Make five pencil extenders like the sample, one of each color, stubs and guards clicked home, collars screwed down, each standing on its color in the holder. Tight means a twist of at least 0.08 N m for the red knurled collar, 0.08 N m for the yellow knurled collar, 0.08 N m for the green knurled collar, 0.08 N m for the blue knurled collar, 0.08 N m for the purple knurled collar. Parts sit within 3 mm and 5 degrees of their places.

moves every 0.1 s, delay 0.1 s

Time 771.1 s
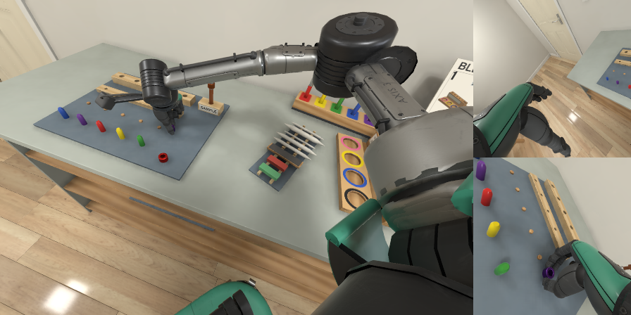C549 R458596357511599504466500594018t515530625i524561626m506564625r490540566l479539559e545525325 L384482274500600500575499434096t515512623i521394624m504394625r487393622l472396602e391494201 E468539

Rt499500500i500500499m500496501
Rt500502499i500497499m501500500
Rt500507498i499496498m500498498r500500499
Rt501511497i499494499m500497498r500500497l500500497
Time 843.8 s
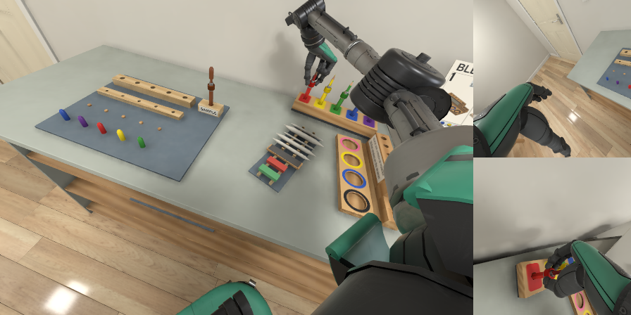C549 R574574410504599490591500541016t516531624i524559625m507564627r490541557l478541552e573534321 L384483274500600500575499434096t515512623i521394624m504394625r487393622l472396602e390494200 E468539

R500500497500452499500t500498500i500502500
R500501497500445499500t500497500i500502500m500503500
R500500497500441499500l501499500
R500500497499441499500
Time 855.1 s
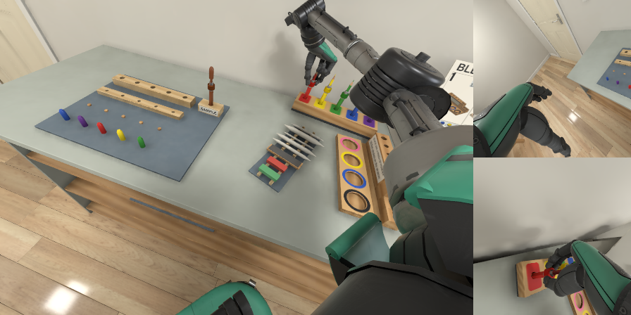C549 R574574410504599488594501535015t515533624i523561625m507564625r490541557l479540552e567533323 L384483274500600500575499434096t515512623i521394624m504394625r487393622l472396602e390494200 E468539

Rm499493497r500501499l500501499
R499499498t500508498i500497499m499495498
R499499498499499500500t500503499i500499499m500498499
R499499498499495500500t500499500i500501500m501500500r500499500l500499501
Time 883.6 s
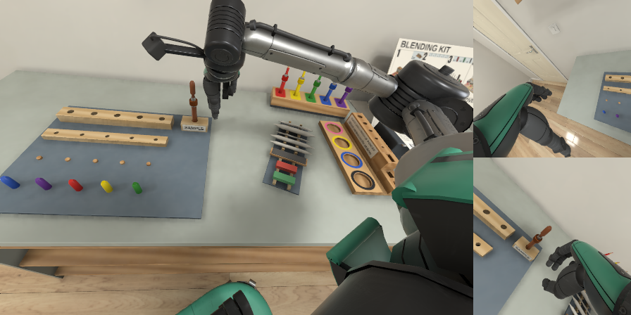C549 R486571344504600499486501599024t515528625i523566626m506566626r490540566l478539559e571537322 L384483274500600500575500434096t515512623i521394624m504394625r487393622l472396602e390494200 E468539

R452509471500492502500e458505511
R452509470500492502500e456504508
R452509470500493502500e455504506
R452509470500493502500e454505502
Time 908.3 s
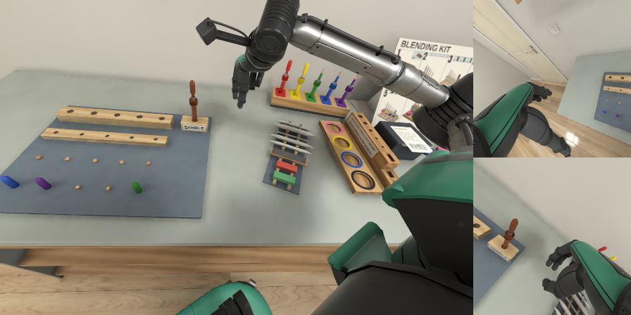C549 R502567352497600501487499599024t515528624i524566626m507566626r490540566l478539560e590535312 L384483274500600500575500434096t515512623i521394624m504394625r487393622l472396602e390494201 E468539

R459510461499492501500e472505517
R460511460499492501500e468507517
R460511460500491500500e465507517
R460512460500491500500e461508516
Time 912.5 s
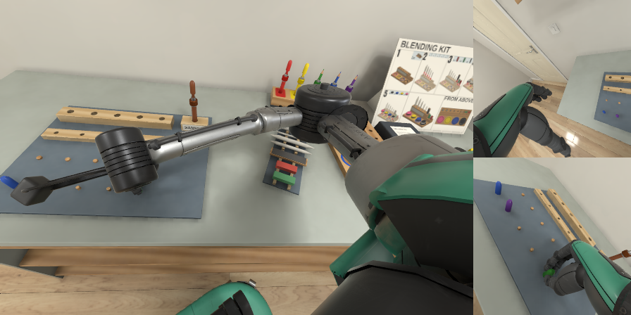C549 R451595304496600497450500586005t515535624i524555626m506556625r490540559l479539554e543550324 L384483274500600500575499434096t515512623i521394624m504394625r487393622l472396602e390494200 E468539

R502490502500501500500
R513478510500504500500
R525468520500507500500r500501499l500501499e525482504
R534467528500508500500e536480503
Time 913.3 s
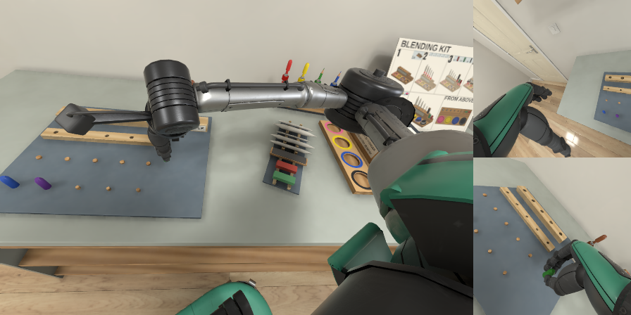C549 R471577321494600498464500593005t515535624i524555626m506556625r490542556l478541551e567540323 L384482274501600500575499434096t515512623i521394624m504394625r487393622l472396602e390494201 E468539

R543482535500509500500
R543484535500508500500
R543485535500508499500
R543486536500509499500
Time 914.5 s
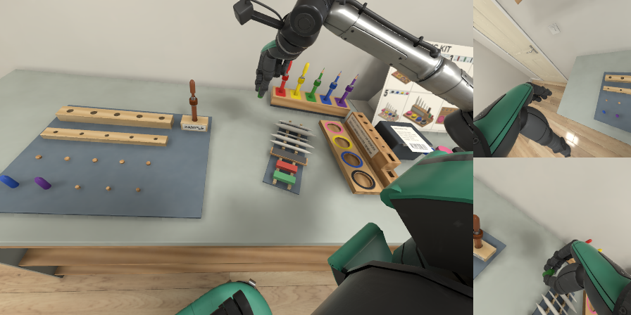C549 R526559366494600500500500600005t516535625i524555626m506556625r490543556l478542551e602532300 L384482274501600500575499434096t515512623i521394624m504394625r487393622l472396602e391494200 E468539

R544490536500509500500
R543490536501509500500
R543491536501509499500t501510497
R544492536501509499500
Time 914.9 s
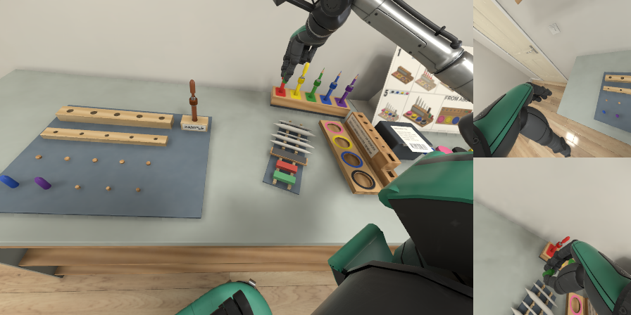C549 R544555381494600501513500599005t516535625i524555626m506556625r490543556l478542551e603531299 L384482274500600500575500434096t515512623i521394624m504394625r487393622l472396602e390494201 E468539

R544492536501508500500
R544493536501508500500e494498507
R543494536501509500500e491497512
R543495537501509499500e487497514
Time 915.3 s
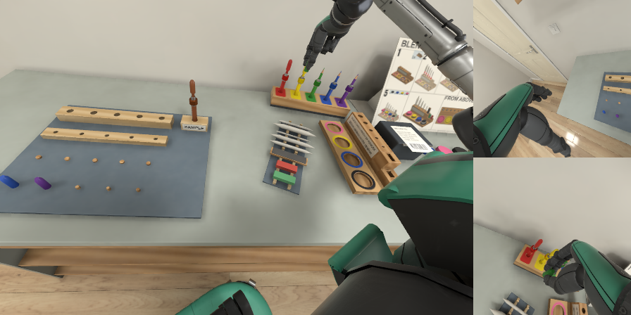C549 R563553397494600501525500597005t515535625i524555626m506556625r490543556l478542551e600532303 L384483274500600500575500434096t515512623i521394624m504394625r487393622l472396602e390494200 E468539

R542498535500509499500
R534502529501508499500
R523506520501508500500
R512505510
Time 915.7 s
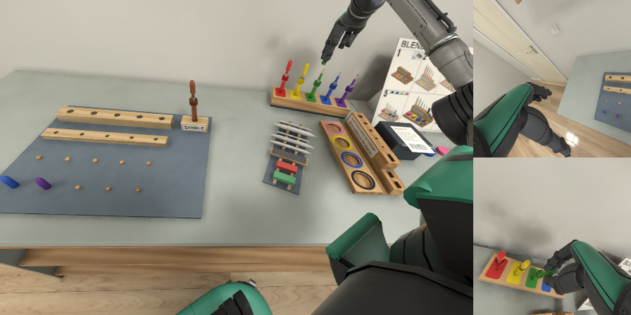C549 R579553410494600501536501593005t515535625i524555626m506556625r490543556l478542551e595531308 L384483274500600500575499434096t515512623i521394624m504394625r487393622l472396602e390494200 E468539

R503501503501502499500
hold
hold
hold
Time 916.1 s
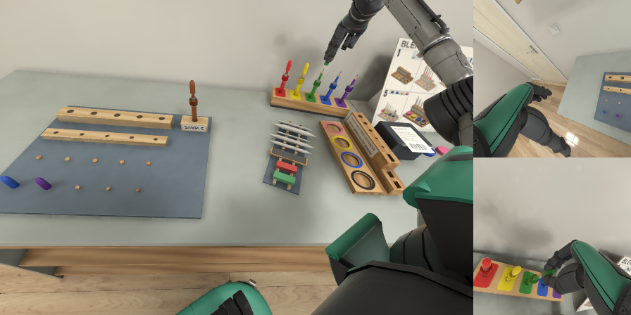C549 R581553412495600502539500592005t515535625i524555626m506556625r490543556l478542551e594531309 L384483274500600500575500434096t515512623i521394624m504394625r487393622l472396602e390494201 E468539

hold
R500504501t501514495i498491496m499494497
R501507502501500500500t501515494
R501510501i498491496
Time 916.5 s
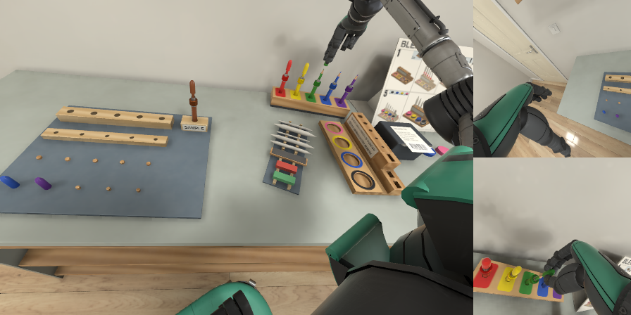C549 R581555412495600503539500592004t515536624i524554626m506556625r490543556l478542551e594532309 L384483274500600500575499434096t515512623i521394624m504394625r487393622l472396602e390494201 E468539

R500512500m500493497
R499514500
R500515500
R500513500
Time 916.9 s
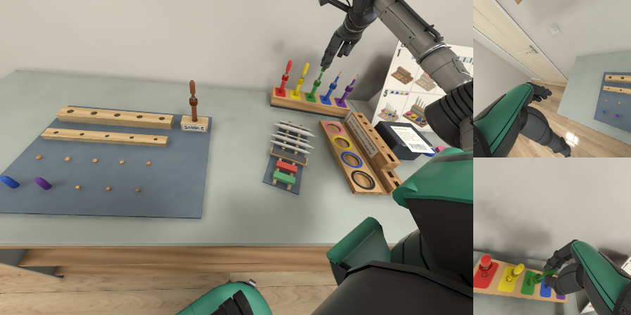C549 R581561412495600503539499592004t514536624i524554625m506556625r490543556l478542551e595533307 L384483274500600500575499434096t515512623i521394624m504394625r487393622l472396602e390494200 E468539

R500510499
R500507500
R500505500
R500507500
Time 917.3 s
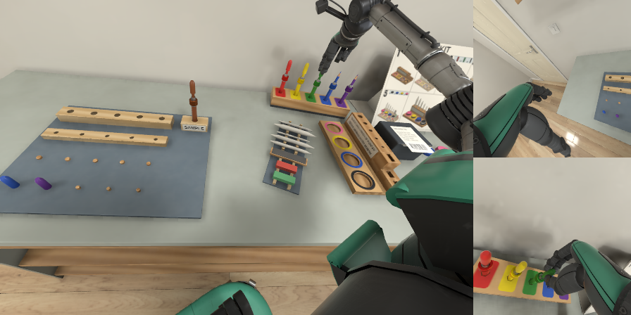C549 R581564413495600504540499592004t514536624i524554625m506556625r490543556l478542551e596533307 L384483274500600500575500434096t515512623i521394624m504394625r487393622l472396602e390494201 E468539

R500508500
R500508500t504515495
hold
hold
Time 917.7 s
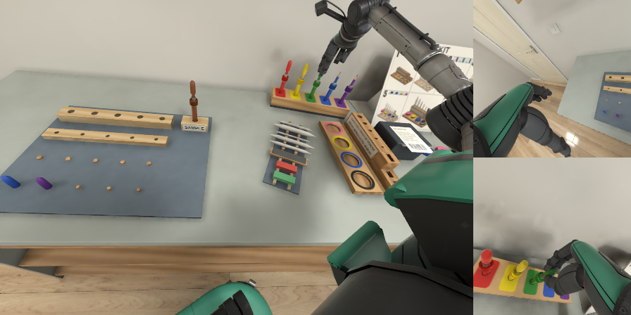C549 R581564413495600504539498592004t515536624i524554625m506556625r490543556l478542551e596534307 L384483274501600500575500434096t515512623i521394624m504394625r487393622l472396602e391494201 E468539

R501504501t502511497i498494498m500495498
R501500501t501504499i499498499m500498499
R500497501t500499500i500501500m500501500
R500494500t500499500i500501500
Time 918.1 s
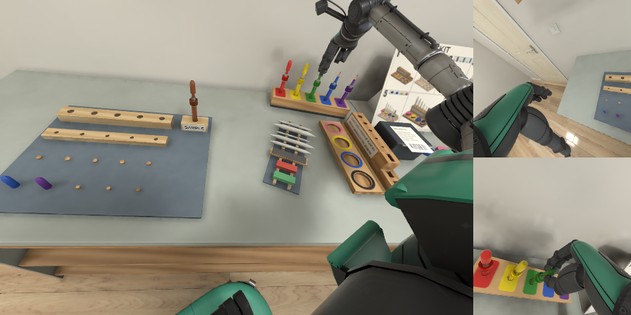C549 R581564412495600503540499592006t515535624i524555625m506556625r490543556l478542551e596533307 L384483274500600500575499434096t515512623i521394624m504394625r487393622l472396602e390494201 E468539

R500490500t500498500i500502500m500502500
R497485498t500498500i500502500m500502500
R485481491500497500500t500494500i500507500m500507500r500499501l500499501
R471479484500494499500t500494500i500509500m500508500r500500503l501497503
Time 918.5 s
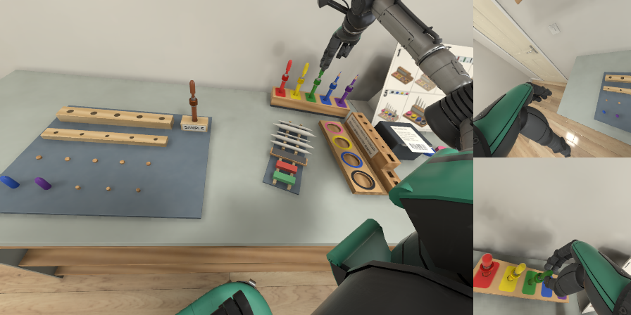C549 R578558411495600503538499593013t514532624i524558626m506560626r490543556l478542551e596533307 L384482274500600500575500434096t515512623i521394624m504394625r487393622l472396602e390494200 E468539

R460485477500491499500t500496500r500499504l500499504
R453491474499490500500l501498504
R450496472499490501500t501500500r501497504l501500505
R450497472499490501500r500498504
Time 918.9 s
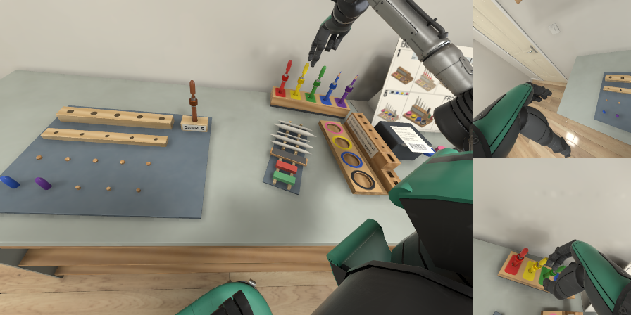C549 R560553401495600503525499597023t514528624i524566626m506566625r490541561l479539556e598532305 L384483274500600500575499434096t515512623i521394624m504394625r487393622l472396602e390494201 E468539

R450498472499490500500l500500503
R449498472499490500500r500500502l500500502e497498503
R449499472499489500500r500500502
R450498472499489500500
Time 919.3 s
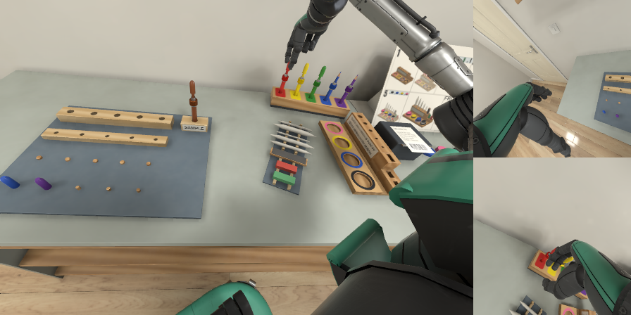C549 R539553389495600502511499599023t515528624i524566626m506566625r490540564l478539559e597532306 L384483274500600500575500434096t515512623i521394624m504394625r487393622l472396602e390494200 E468539

R450500472499490500500r500500502
R450499472500490501500
R450500472500490501500
R451500472499490500500e483499513
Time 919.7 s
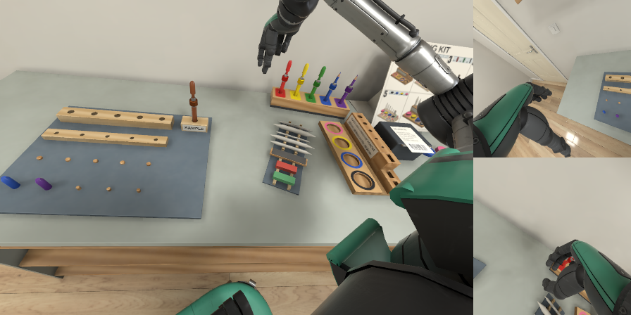C549 R517553377495600501496499600023t515528624i524566626m506566625r490540566l479539559e591533311 L384483274500600500575499434096t515512623i521394624m504394625r487393622l472396602e390494200 E468539

R451500472499490500500
R451500473500490500500
R450501472500490500500
R450501472500490500500
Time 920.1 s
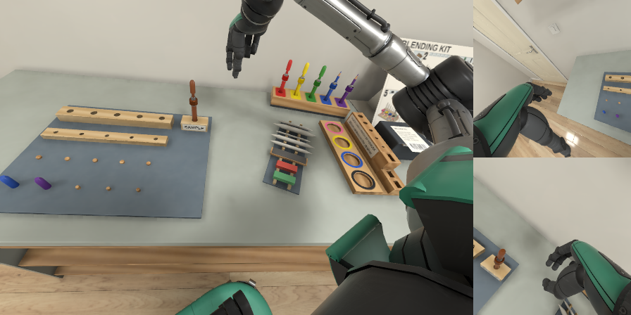C549 R497553365495600500482499598023t515528624i524566626m506566625r490540566l479539559e582533317 L384482274500600500575499434096t515512623i521394624m504394625r487393622l472396602e390494200 E468539

R451502472500490500500e469500514
R450503472500489501500e469498512
R450503472499489501500
R451503472499490500500
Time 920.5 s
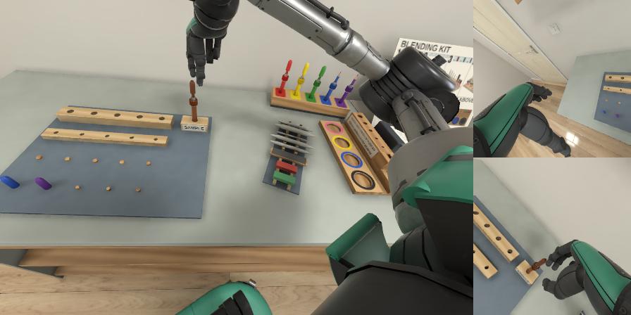C549 R475554354495600499467499594023t515528624i524566626m506566625r490540566l479539559e568533323 L384483274500600500575500434096t515512623i521394624m504394625r487393622l472396602e390494200 E468539

R451504473500490500500
R450504473500490500500
R451505472500490501500e460499504
R451506472500490501500e460498501
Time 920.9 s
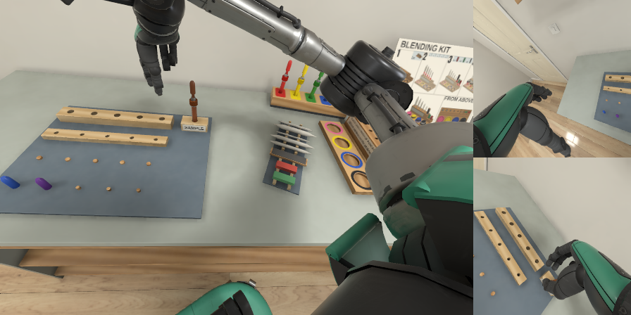C549 R455556342496600498453500589023t515528624i524566626m506566625r490540566l479539559e550533326 L384483274500600500575499434096t515512623i521394624m504394625r487393622l472396602e390494200 E468539

R451506472500490500500e460499499
R451506472500490500500e458500496
R451509472501490501500e459502494
R451509473501490501500e460502491
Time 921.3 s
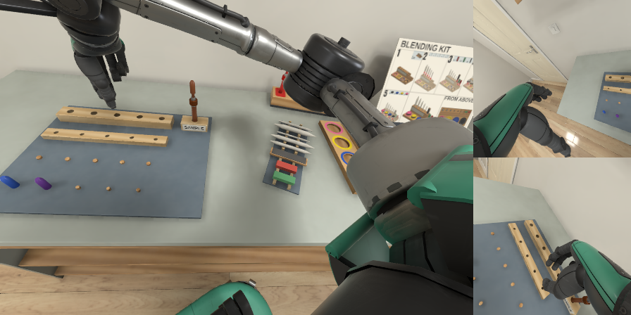C549 R434559330497600498441500581023t515528624i524566626m506566625r490540566l479539559e532533324 L384483274500600500575500434096t515512623i521394624m504394625r487393622l472396602e390494201 E468539

R452510473500490501500e460502489
R452511473500490501500e460502486
R453514473500490501500e461504483
R453516474500490501500e461505480
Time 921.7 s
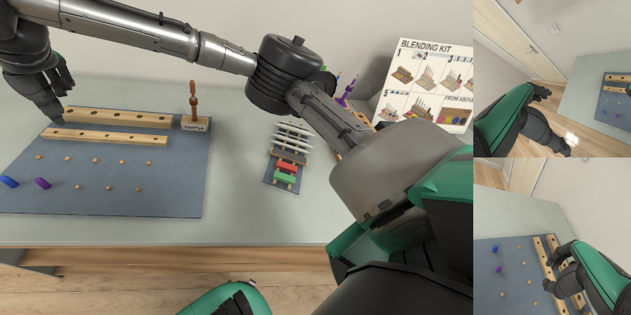C549 R413564319497600497430500571023t515528624i524566626m506566625r490540566l479539559e515534318 L384483274500600500575500434096t515512623i521394624m504394625r487393622l472396602e391494200 E468539

R454519474500490501500e463506478
R455523475500490501500e465506477
R459530477500490501500e469501477
R465535480500490501500e475498479
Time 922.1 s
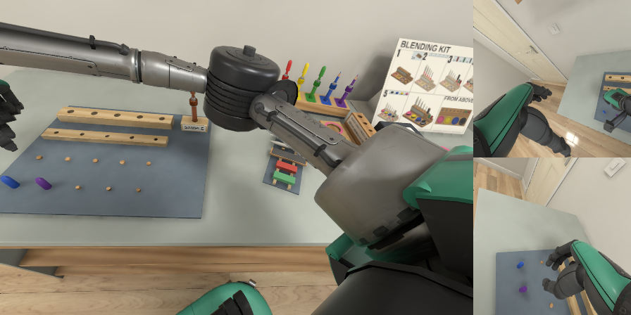C549 R394574308498600496420501560023t515528624i524566626m506566625r490540566l479539559e500535309 L384483274501600500575499434096t515512623i521394624m504394625r487393622l472396602e391494201 E468539

R477533488501490501500e485502486
R488528494501491501500e494509493
R496517499500494501500
hold
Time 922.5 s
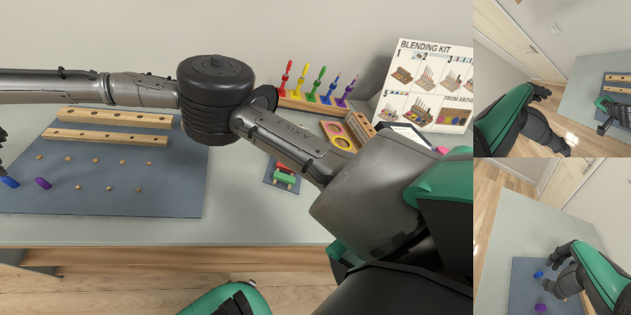C549 R387586304498600497413500549023t515528624i524566626m506566625r490540566l479539559e495537304 L384483274500600500575500434096t515512623i521394624m504394625r487393622l472396602e391494200 E468539

hold
hold
R499507498
R498514496
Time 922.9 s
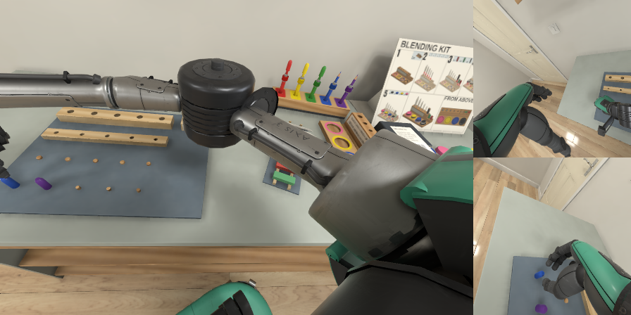C549 R387587304498600496413500549023t515528624i524566626m506566625r490540566l479539559e495538304 L384483274500600500575500434096t515512623i521394624m504394625r487393622l472396602e390494201 E468539

R498518497499500501500
R499517499
R500514500
R500509500
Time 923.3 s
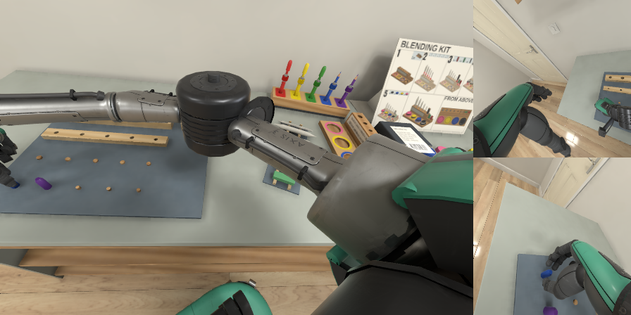C549 R386594303497600495413500549023t515528624i524566626m506566625r490540566l479539559e495542303 L384483274500600500575499434096t515512623i521394624m504394625r487393622l472396602e390494200 E468539

hold
hold
hold
R501500500
Rt500502500i499496500m500497500
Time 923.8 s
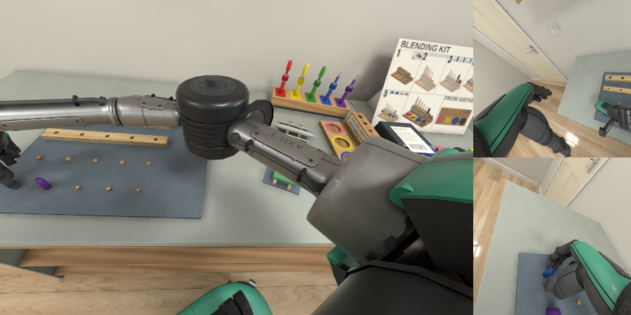C549 R387595303497600496413500549023t515528624i524566626m506566625r490540566l479539559e495542303 L384483274500600500575499434096t515512623i521394624m504394625r487393622l472396602e390494201 E468539

Rt500504500i499494500m500495500
R500499500m500495500
Rt500504501i500494500m500495500
Rt500503501i500494500m500495500
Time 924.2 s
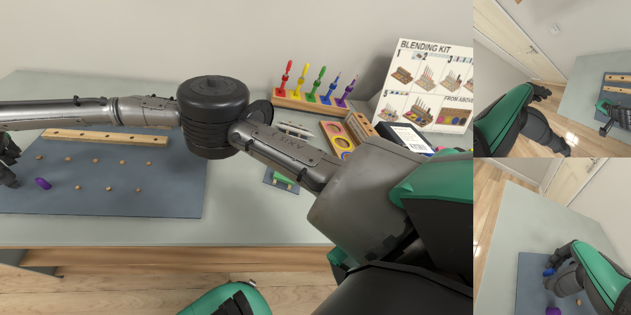C549 R387595303497600496413500549014t515532624i523560626m506561626r490540566l479539559e495542303 L384483274500600500575499434096t515512623i521394624m504394625r487393622l472396602e390494200 E468539

Rt500504500i500494500m500495500
Rt500506500i500493500m500494500
Rt500502499i500499499m500494499
Rt500504499i499497499m500498499
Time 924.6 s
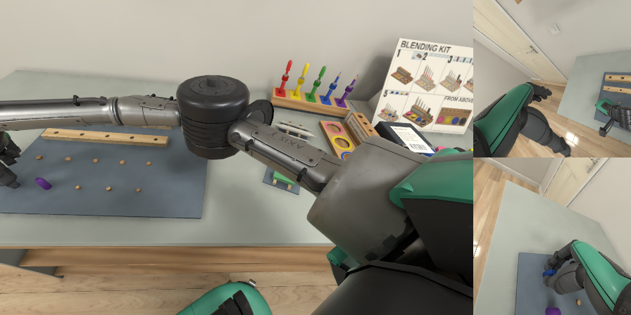C549 R387595303497600496413500549007t515534625i524555627m506556626r490540566l479539559e495542303 L384483274500600500575499434096t515512623i521394624m504394625r487393622l472396602e390494201 E468539

Rt500509497i499495498m500497498r500501498l500500499
Ri499495498m500498498r500500497l501500497
hold
Rt501508498m500497498r500500497
